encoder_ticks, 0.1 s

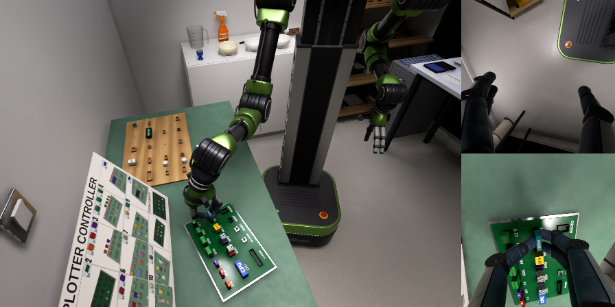R joints 15 26 81 -18 -81 -146, 622 -389 898, -9 12 -99, -63 76 15, 1, tips 0 -9 144, 12 9 146, -12 9 146. L joints 0 -52 138 0 -105 0, 164 221 832, 37 0 -93, -93 0 -37, 126, tips 0 75 145, 12 -74 147, -12 -74 147. Torso joints 644. Base. Camera 1067 -228 1594, -71 -13 -69, -14 99 -4
2220,2343,2973,1847,1127,388,1,0,-9,144,12,9,146,-12,9,146,2051,1457,3623,2047,854,2043,126,0,75,145,12,-74,147,-12,-74,147,644,0,0,2048

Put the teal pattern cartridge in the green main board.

2219,2340,2963,1847,1138,392,0,0,21,124,12,-19,130,-12,-20,129,2049,1457,3623,2047,853,2046,126,0,75,145,12,-74,147,-12,-74,147,644,0,0,2048
